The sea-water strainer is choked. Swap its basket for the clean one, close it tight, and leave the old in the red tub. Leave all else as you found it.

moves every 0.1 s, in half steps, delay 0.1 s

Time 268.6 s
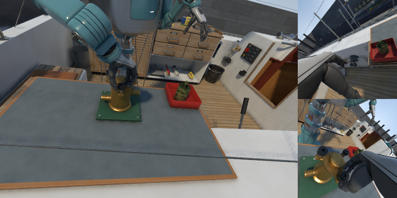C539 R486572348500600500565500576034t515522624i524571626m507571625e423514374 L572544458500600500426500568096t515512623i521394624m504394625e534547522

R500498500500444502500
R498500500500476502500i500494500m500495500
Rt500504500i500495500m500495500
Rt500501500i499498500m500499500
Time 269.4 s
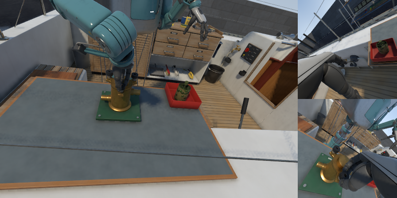C539 R486572348500600500523500597021t515528624i524564625m506564624e435512371 L572544458500600500426500568096t515512623i521394624m504394625e534547522

R500500500500564500500t501513496i499493498m500495498
R500502500500594500500t501513497
R500502500500602500500t501514496i498492498m500494498
R500500500500604500500t502516496i498491498m500493498
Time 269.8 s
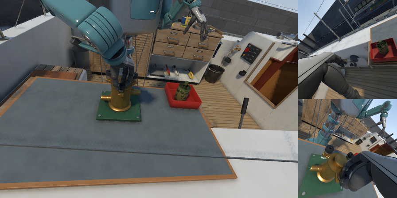C539 R486572348500600500560500580020t515529624i524563625m506564624e424513373 L572544458500600500426500568096t515512623i521394624m504394625e534546522

R500500500500604498500t503518494i498491497m500491497
R500502498498602498500t503519494i499490497
R500502500500600500500e437486532
R502500502500598498500m499491497e463534555
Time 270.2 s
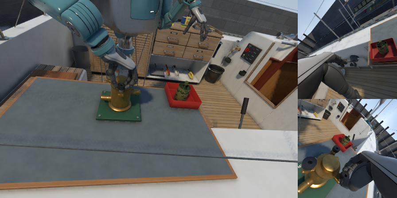C539 R486572348499600500599501517020t514529624i524563625m507564625e405510380 L572544458500600500426500568096t515512623i521394624m504394625e534546522

R502500500500598498500e488580580
R500500498498602498500e513596587
R500500498498604500500
R500500498500606500500
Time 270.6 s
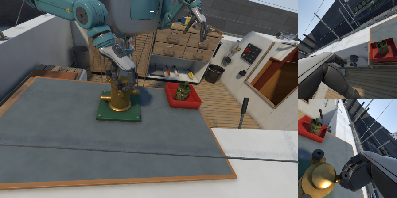C539 R486572348500600500585500448019t514529624i525562625m506564625e402522394 L572545458500600500426500568096t515512623i521394624m504394625e534547522

R500500498500606500500
R500500498498606502500
R500498500498606502500t504518495i498492497m500492497
R500498500500590502500t502510498i499495499m500496499
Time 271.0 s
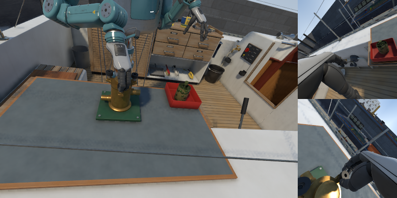C539 R486572348501600500524500403019t514529624i525562625m506564625e418539408 L572544458500600500426500568096t515512623i521394624m504394625e534547522

R500498500500554500500t500502500i500499500m500499500
R500498500500516500500t499499500i500501500m500501500
R500500500500486502500t500499500m500501500
R500502500500456502500t500499499i500502499m500502499
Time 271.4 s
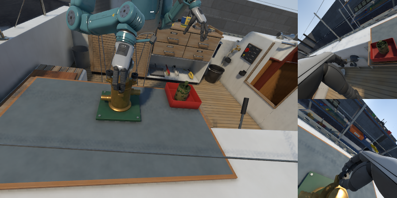C539 R486572348501600500482500402022t514527624i525564626m507565625e432543412 L572544458500600500426500568096t515512623i521394624m504394625e534547522

R500502500500422500500t500498500i500502500m500503500
R498502500500398500500t500495500i500507500m500505500e388448460
R498500500500388500500t500496500i499506500
R500500502502386500500t501498500
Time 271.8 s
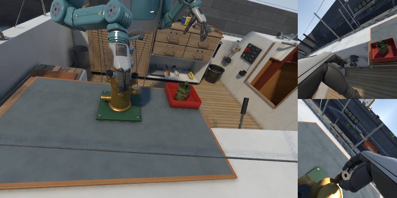C539 R486572348499600500532500405029t514524624i525567625m507569625e416538408 L572544458500600500426500568096t515512623i521394624m504394625e534546522

R500500502502386500500
R500500500502390498500e459404416
R500500498502396498500
R498498496502400500500
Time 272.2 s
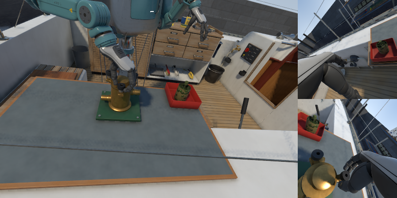C539 R486573348499600500591501459034t515522624i524571625m507571625e401518391 L572544458500600500426500568096t515512623i521394624m504394625e534546522

R498498496502398500500
R500498498502392498500
R502498500502388498500
R502498500502386500500
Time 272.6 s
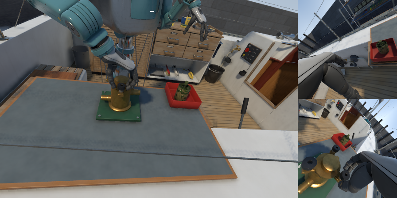C539 R485573348499600500594501533034t515522624i524571625m507571625e409513380 L572544458500600500426500568096t515512623i521394624m504394625e534546522

R502498500500386500500
R500498500500394502500t500503500i500498500m500497500
R500498500500426502500t500505500i500496500m500495500
R500500498500462502500t500505500
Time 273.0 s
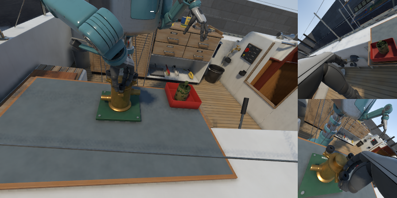C539 R486572348501600500540499592033t515523624i524571625m507570625e431513372 L572544458500600500426500568096t515512623i521394624m504394625e534546522

R498502498498486502500t500504500i500496500m500495500
Rt500501500i500496500m500495500
Rt500498500i500496500m499500500
R500502500t500503499i499500500m500498499
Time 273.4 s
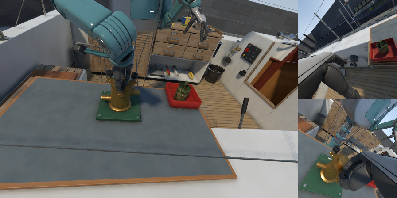C539 R486572348500600500523500597023t515527624i524566625m507565626e435512371 L572544458500600500426500568096t515512623i521394624m504394625e534546522

R500502500500508500500t501511498i499497499m500495498
R500502500500542500500t501515496i499495498m500492497
R500502500500580500500
R500502500500600498500t501514496i499494498m499492497
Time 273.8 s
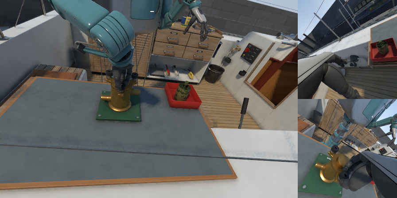C539 R486572348500600500536500593021t515529624i523564625m507564625e432513372 L572545458500600500426500568096t515512623i521394624m504394625e534546522

R500500500500604498500t502516495i499493498m499491497e397496531
R500500500500604500500t502518495i499492498m500490497
R500500500500604500500t503519494m500490496
R500502500498602498500
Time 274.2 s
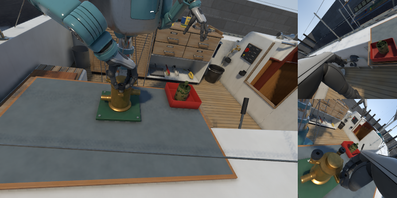C539 R486572348499600500590501544019t515529624i524564625m506564625e412513378 L572545458500600500426500568096t515512623i521394624m504394625e534546522

R502500502498600498500e448516549
R502500502500598498500e474556570
R500500502500600498500
R500500500500602498500e522582576
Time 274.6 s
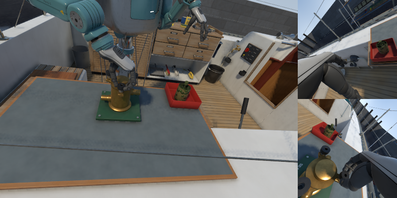C539 R486572348499600500596501472019t515529624i524563625m506564625e401516388 L572544458500600500426500568096t515512623i521394624m504394625e534546522

R502500500500604500500
R502500500498606500500
R502498500498606500500
R502498500498604500500
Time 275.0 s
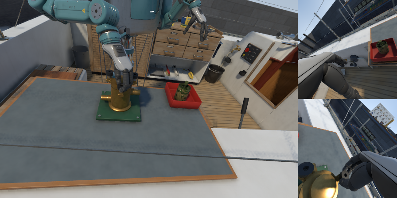C539 R486572348500600500551500414019t515529624i524564625m506564625e410533404 L572544458500600500426500568096t515512623i521394624m504394625e534547522

R502498500500602502500t502516495i499493498m500492497
R502498500500574502500t501507498i499497499m500497499
R502498500500536502500t500499500i500501500m500501500
R500498500500500500500m500501500
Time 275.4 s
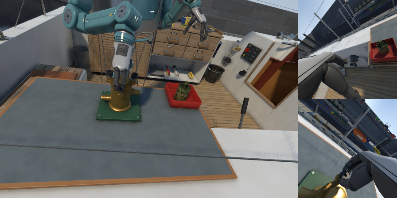C539 R486572348500600500485500401020t515529624i524564625m507564625e430543412 L572545458500600500426500568096t515512623i521394624m504394625e534547522

R500500500500474500500t500499500i500502500m500502500
R500502500500440502500t500499500i500502500m500502500
R500502500500408502500t500496500i500505500m500505500e399458464
R500500500500390500500t500496500
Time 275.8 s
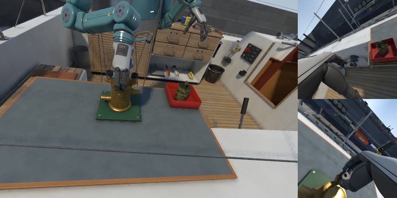C539 R486572348500600500503500400025t515526624i524566625m506567625e425542411 L572544458500600500426500568096t515512623i521394624m504394625e534547522

R500500500502386500500t500496500
R500502502502386500500t500498500i500502500
R500502502502388500500m500501500
R498500500502394500500e476412420
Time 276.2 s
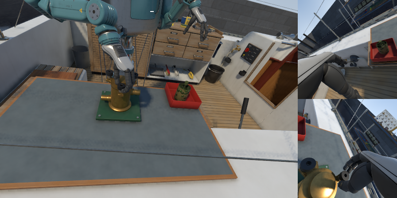C539 R486573348499600500575501434033t515522624i524570625m507571625e404526398 L572544458500600500426500568096t515512623i521394624m504394625e534546522

R498498496502400498500
R500500496502398498500e531462442
R500498498502394500500
R500498498502390500500
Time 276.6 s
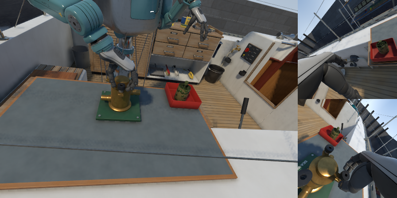C539 R486573348499600499600501504034t515522624i524571625m507571625e404512383 L572544458500600500426500568096t515512623i521394624m504394625e534547522

R502498500502388500500
R502498502502386500500
R500498502502386502500
R500498500500408502500t500504500i500496500m500495500
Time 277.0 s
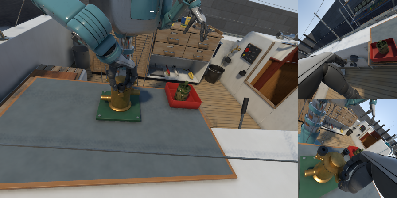C539 R486572348500600500565500576034t515522624i524571625m507571625e422513374 L572544458500600500426500568096t515512623i521394624m504394625e534547522

R500498500500446502500i500491500
R500500500500476502500t500504500i500496500m500495500
Rt500504500i500496500m500495500
Ri500501500m500496500
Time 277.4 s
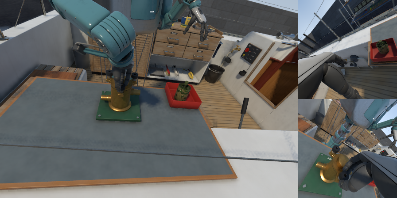C539 R486572348500600500524500597025t515526624i524565625m507567625e435512371 L572544458500600500426500568096t515512623i521394624m504394625e534547522

Rt500504500
Rt501506499i499497500m500497499
R498502500500518500500t502515495i499492498m499492496
R498502500500550500500t502518494i499491497m499491495
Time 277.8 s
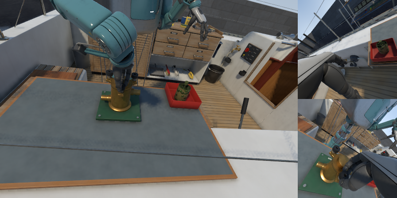C539 R486572348500600500525500597021t515528624i524565625m507564626e435512371 L572544458500600500426500568096t515512623i521394624m504394625e534547522

R500502500500572500500t502515495m500492496
R500500500500580500500t502518495m500491497
R500500500500582500500t503524492i498489497m500489496
R500500500500582498500t504528489i498487496m499486494
